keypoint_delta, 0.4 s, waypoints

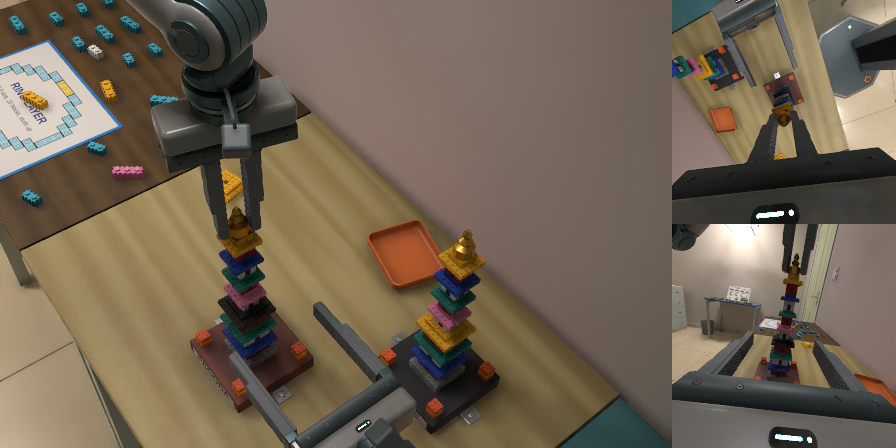R -45 777 496, -60 1 80, 80 0 60, 107. L -92 642 561, 0 100 1, -92 1 -39, 24. Camera 1674, 2 75 66, 100 -2 0

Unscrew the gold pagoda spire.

R500500500 L499500500495500550505500445
